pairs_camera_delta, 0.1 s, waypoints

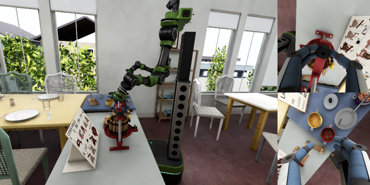R -146 -136 1663, -40 87 28, 60 2 80, 51, tips 0 -35 145, 12 34 147, -12 34 147. L -125 136 925, -4 96 28, -93 7 -35, 29, tips 0 24 144, 12 -22 146, -12 -23 146. Base. Camera 1386, 5 -96 -27

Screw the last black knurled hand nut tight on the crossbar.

R: position x=-1 y=+0 z=+1 rotation rx=-0.3 ry=+0.2 rz=-0.5 grip=+1 thumb thumb_x=+0 thumb_y=-1 thumb_z=+0 index index_x=+0 index_y=+0 index_z=+0 middle middle_x=+0 middle_y=+0 middle_z=+0 | L: position x=-1 y=+2 z=-1 rotation rx=-0.4 ry=+0.1 rz=-0.2 grip=-14 thumb thumb_x=+0 thumb_y=-31 thumb_z=-14 index index_x=+0 index_y=+27 index_z=-12 middle middle_x=+0 middle_y=+25 middle_z=-11 | base forward=+0 left=+0 turn_left=-0.1
